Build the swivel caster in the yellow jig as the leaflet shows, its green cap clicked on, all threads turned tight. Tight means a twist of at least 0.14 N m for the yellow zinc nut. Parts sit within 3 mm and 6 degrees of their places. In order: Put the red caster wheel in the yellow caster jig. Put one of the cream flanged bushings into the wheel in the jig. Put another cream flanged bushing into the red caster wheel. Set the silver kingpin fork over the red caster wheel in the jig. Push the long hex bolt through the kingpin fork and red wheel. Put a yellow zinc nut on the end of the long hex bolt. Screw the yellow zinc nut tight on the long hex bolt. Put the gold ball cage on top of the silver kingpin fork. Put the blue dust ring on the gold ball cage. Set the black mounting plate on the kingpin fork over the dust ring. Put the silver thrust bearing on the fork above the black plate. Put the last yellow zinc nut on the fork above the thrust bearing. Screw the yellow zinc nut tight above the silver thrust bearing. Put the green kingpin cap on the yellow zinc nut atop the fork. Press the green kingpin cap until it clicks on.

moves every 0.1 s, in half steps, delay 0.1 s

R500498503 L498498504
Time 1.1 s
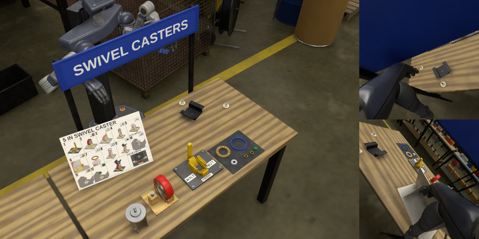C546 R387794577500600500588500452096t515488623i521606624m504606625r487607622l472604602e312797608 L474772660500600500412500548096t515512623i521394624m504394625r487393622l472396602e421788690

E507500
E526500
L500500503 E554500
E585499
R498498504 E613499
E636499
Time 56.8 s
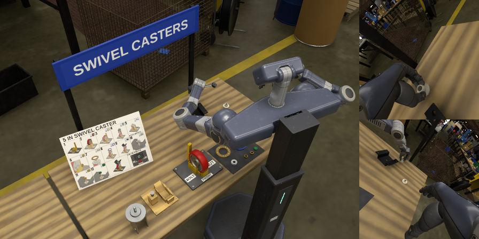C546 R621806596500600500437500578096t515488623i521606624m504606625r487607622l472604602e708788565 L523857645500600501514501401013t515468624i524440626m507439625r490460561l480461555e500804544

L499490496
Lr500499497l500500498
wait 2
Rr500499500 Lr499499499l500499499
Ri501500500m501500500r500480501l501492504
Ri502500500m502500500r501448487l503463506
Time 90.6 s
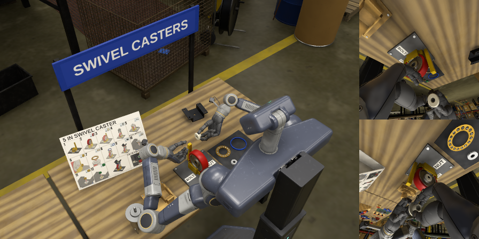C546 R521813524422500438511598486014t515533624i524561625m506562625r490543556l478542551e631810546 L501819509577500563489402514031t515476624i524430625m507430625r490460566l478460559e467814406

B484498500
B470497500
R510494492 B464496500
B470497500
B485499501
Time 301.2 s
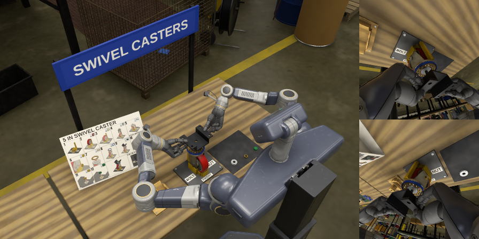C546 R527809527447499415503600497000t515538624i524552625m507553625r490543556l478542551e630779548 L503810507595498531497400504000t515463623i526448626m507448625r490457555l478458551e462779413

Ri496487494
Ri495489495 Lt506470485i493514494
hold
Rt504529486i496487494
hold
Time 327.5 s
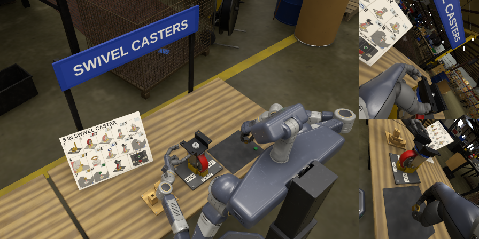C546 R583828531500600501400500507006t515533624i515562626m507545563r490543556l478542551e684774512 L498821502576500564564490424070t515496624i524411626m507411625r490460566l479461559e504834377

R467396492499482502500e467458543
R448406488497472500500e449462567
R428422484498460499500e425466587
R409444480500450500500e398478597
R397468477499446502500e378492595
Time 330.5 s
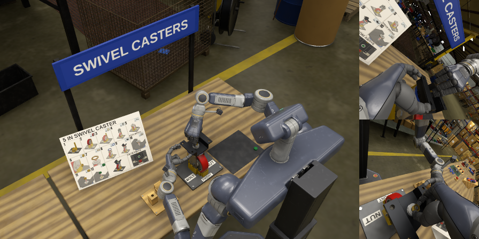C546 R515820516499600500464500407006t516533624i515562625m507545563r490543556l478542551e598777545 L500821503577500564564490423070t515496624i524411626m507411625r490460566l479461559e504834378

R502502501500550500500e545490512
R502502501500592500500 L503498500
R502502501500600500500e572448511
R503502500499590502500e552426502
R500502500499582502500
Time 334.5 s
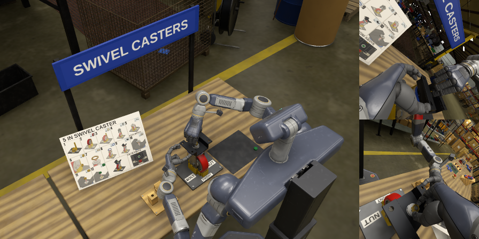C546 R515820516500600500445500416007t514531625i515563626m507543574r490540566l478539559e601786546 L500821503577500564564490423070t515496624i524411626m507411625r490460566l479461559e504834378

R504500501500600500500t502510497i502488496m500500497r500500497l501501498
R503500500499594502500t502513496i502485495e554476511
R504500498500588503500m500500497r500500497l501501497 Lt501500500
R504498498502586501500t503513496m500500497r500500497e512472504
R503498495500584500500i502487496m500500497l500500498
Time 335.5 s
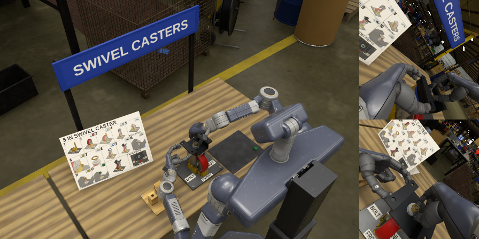C546 R516820517500600499428501570005t513532624i516560625m507543566r490540559l478541553e598773546 L500820503577500564564490424070t515496624i524411626m507411625r490460566l479461559e504834378

R499500494502616501500e387466453 Li500500499e493498500
R497500493503616500500i502488496m500501498r500501498l500501498e395432441
R496500495501616498500e407412430
R497498498500602500500t504508498i501492498e429422434
R497494498502560501500t501502500i500498500m500499500r500500501l500500501e462450457
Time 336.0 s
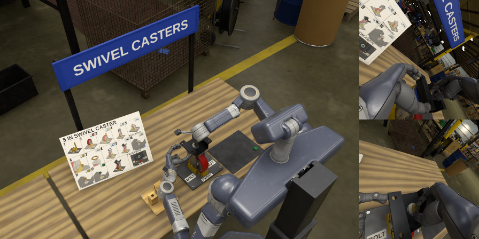C546 R516820516500600499525501597005t513532624i515560625m507544563r490541556l478542551e574757531 L500820503577500564564490423070t515496624i524411625m507411625r490460566l479461559e503834378

R496494499502504501500t500499500i500501500m500499501r500499501l500499501e495462482 Li500500501
R499492502500444503500t501497500i500501499e534460511
R502492501499402502500t501496500i500502499e569474541
R503494500500386500500t502495500i500504500m500500501r500500501l501500501e587486551
R503498500502384501500i500506500m500500502r500500504l500500503
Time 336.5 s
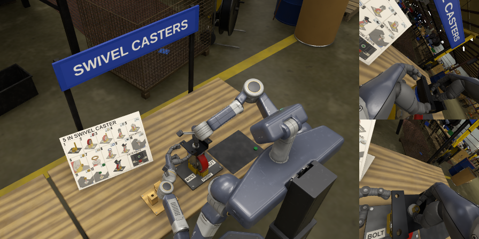C546 R515819516500600499471500596011t513528624i515564625m507543564r490540558l478541552e585749536 L500820503577500564564490423070t515496624i524411626m507411625r490460566l479461559e503834377

R503498500502384501500t502497500m499500506r500499504e609502547
R503498500500388500500m499500506r500500506l500499503
R503498500500402500500m499500506e589522530
R502498501499416502500m500500505r500501503l500500502
R502498501499424502500m500500502r500500502l500500502
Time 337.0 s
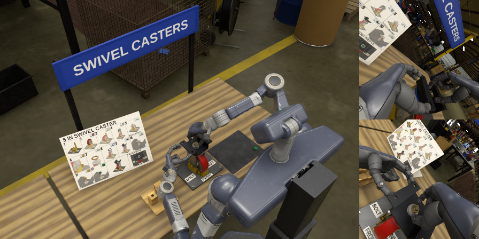C546 R516819516501600500404500530016t515525624i515569625m506543572r490540564l478540556e609753545 L500820503577500564564490424070t515496624i524411626m507411625r490460566l479461559e503834377

R500498500499426502500m500501502e536546515
R500500500502426501500l501499503
R500500500502426501500l501499502e504580512
R501498498500420500500e483622507
R501500498500414500500e457636495
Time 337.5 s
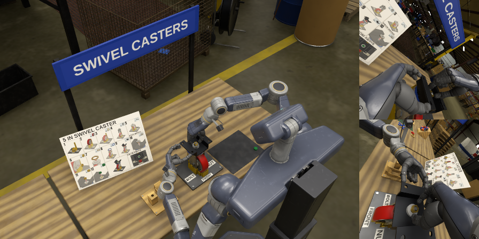C546 R515819516500600500409500459017t515525624i515569625m506544574r490540566l479539559e613774548 L500820503577500564564490424070t515496624i524411626m507411625r490460566l479461559e503834377

R503504500502406501500 Li500500499
R503508500503394500500
R502506497502408501500
R501502496500452500500 Lt499500500
Li500500501
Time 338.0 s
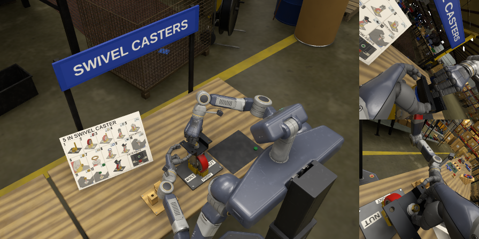C546 R515820516500600499463499407017t515525624i515569625m506544574r490540566l479539559e596786544 L500821503577500564564490423070t515496624i524411625m507411625r490460566l479461559e504834377

R504498501502498501500
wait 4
R503500500
hold
hold
hold
Rt501504500i500496500
Li500500499
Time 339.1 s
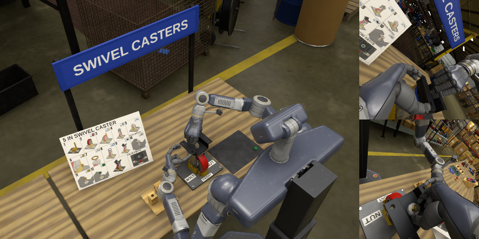C546 R515820516499600500464500407016t515525624i515569625m506544574r490540566l479539559e596785544 L500820503577500564564490424070t515496624i524411626m507411625r490460566l479461559e503834377

Rt500504500
Rt500504500i500496500
Ri500496500
Rt500503500i500496500 Li500500501
Rt500499500i500499500
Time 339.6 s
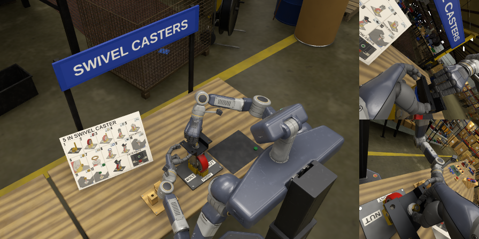C546 R515820516499600500464500407009t515529624i515564626m506544574r490540566l479539559e596785544 L500820503577500564564490424070t515496624i524411626m507411625r490460566l479461559e503834377

Rt500504499i500495499m500500499l500500499
Rt501509497i501491497m500500497r500500497l500500497
Rt501512497i502489497l501500497
R503500500500522500500i502490497m500500497r500500497
R504500501501566498500t501512497i502489497m500500497r500500497l501501498e556504514
R504498501501596498500m500500497l501500498
R506498499500598500500i501488496m500500497r500500497l500500498e566486514
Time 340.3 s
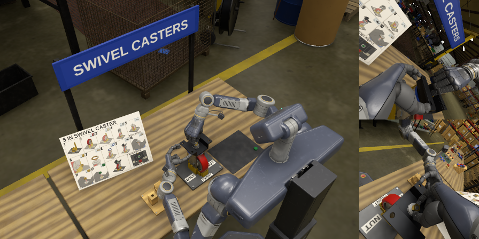C546 R515820516501600501428501431006t514532624i516562625m506544569r491540561l479540555e606786547 L500820503577500564564490423070t515496624i524411626m507411625r490460566l479461559e504834377

R503498500499592502500m500500497r500500497l500500498
R503500500500588500500t503511497m500500497l500500498
R503500500502586501500t503510497i501489497m500500497r499501497l500501498 Li500500499
R503498500502586501500m500500497l500501498
R503498500500588500500t503511497
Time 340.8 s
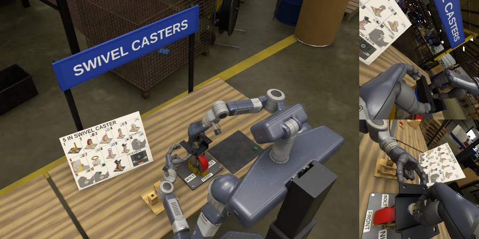C546 R516820516501600501400501507006t514532624i515562625m506544565r490541557l479540552e612777548 L500820503577500564564490423069t515496624i524411625m507411625r490460566l479461559e503834377

R501500498499590502500i502488496m500501498r500501499l500501499
R501500498499596502500r500502499 Li500500501
R501500498500606500500e401482475
R501500498500614500500
R501500498501616498500e389464449
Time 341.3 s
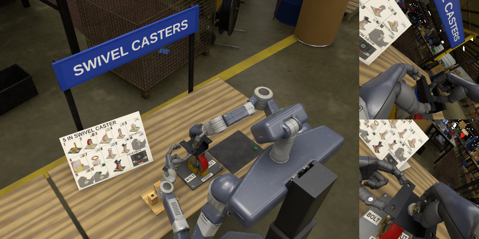C546 R516821516500600500449500586007t514532624i516561625m506545563r490542556l478541551e591773543 L500820503577500564564490423070t515496624i524411626m507411625r490460566l479461559e504834378

R501500498501618498500e399424439
R502500497501618498500e411408428
R503498500500596500500t502507498i501495498e439424438
R503494500500550500500t500501500i500499500e471460465
R502494501498492499500t500499500i500501500e504464491
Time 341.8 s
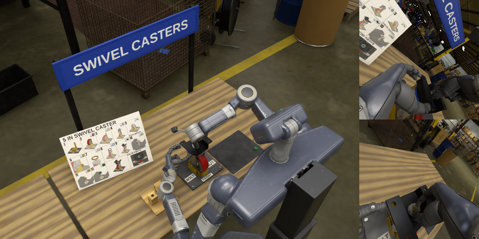C546 R516820516500600501533499594007t514531624i516562625m506545563r490542556l478541551e572755529 L500821503577499564564490423070t515496624i524411626m507411625r490460566l479461559e503834378

R502494501498432499500t501497500i500502500e542462520
R504494501497396500500t501496500i500503500
R506496499497386500500t501496500i500505500m500500502r500499502l500499501
R503498500500384500500t500496500i499505500m500499505r500499504e601496551
R501498498500384500500t500498500m500500506l500498505e607504546
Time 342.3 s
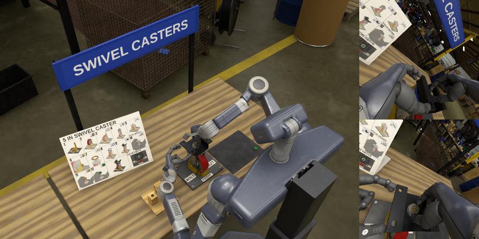C546 R516820516501600500447500585015t515525624i516567625m506545565r490541558l478541552e591749539 L500820503577500564564490424070t515496624i524411626m507411625r490460566l479461559e504834377

R501498498499392502500m500500506r500499506
R501498498499406502500m500500503r500499505e584528529
R503498500497418500500m500500502r500499505l501500502
R500498500497424500500m500500502r500500502l501500502e549536517
R500498500499426502500r500500502 Li500500499
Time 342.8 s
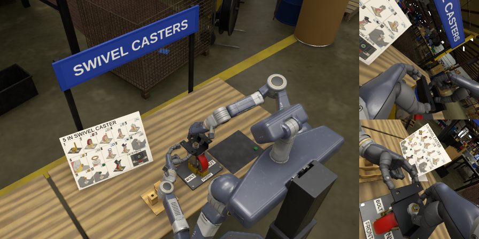C546 R516819516501600500401501513017t514524624i515569625m507544570r490540565l479539557e612755546 L500820503577500564564490424070t515496624i524411626m507411625r490460566l479461559e503834377

R500500500499428502500m500500502l500500502
R500500500499426502500m500500502l500500502e499592512
R500498500500418500500e475628504
R501498498500412500500t500501500m500499502e450628492
R503504500500402500500t500505500i500496500 Lt501500500
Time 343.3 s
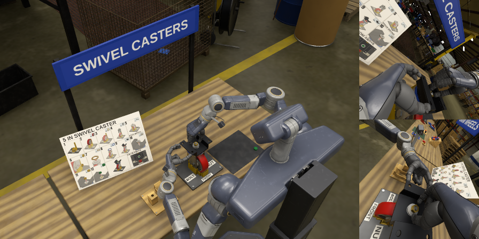C546 R515819516501600499424500435016t515525624i515569625m507544573r490540566l479539560e609782548 L500820503577500564564490423070t515496624i524411625m507411625r490460566l479461559e503834377

R504508498503392500500
R502504497502416501500t500505500i500496500
R501502498500462500500t500504500i500496500
R503500500503522500500t500504500i500496500
R504500501503578500500t500504500i500496500e568498518
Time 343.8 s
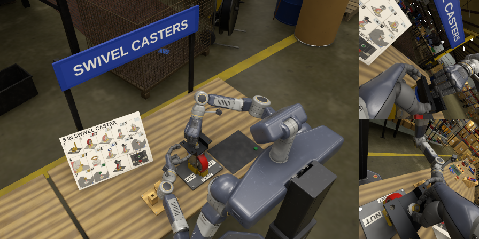C546 R515821516501600500455501411008t515531625i515563625m507543574r490540566l479539560e598786545 L500821503577500564564490423070t515496624i524411625m507411625r490460566l479461559e503834377

R506500502502602501500t501500500
R504498501500598503500t502504499i501495499r500500499
R503500500500592503500t502509497i502489496m500500497r500500497l500500497e549470510
R503500500500588500500t501513496i502486495l501500497e527470507
R503500500500586500500t501512496m500500497r500500497
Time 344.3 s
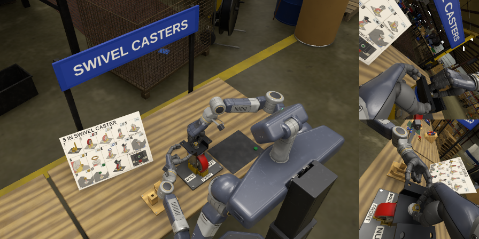C546 R516821516501600500402501480006t515533624i515563625m507543572r490540564l479539557e613781548 L500820503577500564564490423070t515496624i524411625m507411625r490460566l479461559e504834377

R503498500500588500500m500500497r500500497l501501497
R503498500502588501500m500500497
R501498498502590501500m500500497r500500497
R501498498499598502500m500500497r500500497l500500498e421474484
R501498498499608502500
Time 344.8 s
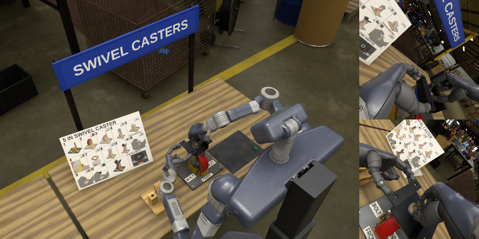C546 R516821516500600499428501569006t515532624i515562625m507543567r490540559l479540554e601773546 L500821503577500564564490424070t515496624i524411625m507411625r490460566l479461559e503834377

R501498498500616500500m500500497r500501497l500500498e386486457
R501500498501618498500e390456448 Le503496502
R501500498501616498500m500500497l500501498e406422439
R503500500501614498500t501511497i502490497e420410430
R503496500500582500500t501505499i501495499m500501500l500501500e448434445
